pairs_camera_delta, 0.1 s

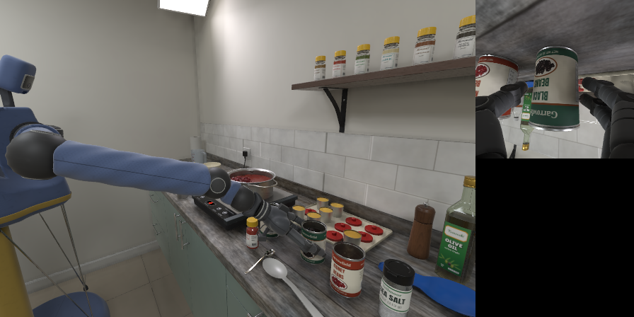R 232 256 674, 84 52 17, -6 -22 97, 88, tips 0 -56 177, 15 54 178, -15 54 178. Base. Camera 468, -3 -98 -22

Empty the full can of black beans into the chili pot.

position x=+5 y=+8 z=+2 rotation rx=+0.0 ry=+0.1 rz=-0.1 grip=+1 thumb thumb_x=+0 thumb_y=+0 thumb_z=+0 index index_x=+0 index_y=+0 index_z=+0 middle middle_x=+0 middle_y=+0 middle_z=+0 | base forward=+0 left=+0 turn_left=+0.0
